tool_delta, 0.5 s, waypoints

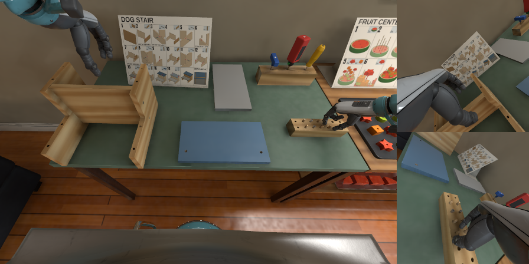R 517 504 373, 0 100 0, -70 0 72, 11, tips 15 28 124, 15 65 125, 6 43 74. L -238 230 364, 0 100 -1, -1 -1 -100, 59, tips 16 -9 124, 21 -83 125, 4 -83 125. Base. Camera 1368, 0 83 56, 100 0 0

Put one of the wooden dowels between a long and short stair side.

R500499502500499500499t500502500i500498500m501500500 L500500500500500500499t500500500i500500500m500500500 B500500500
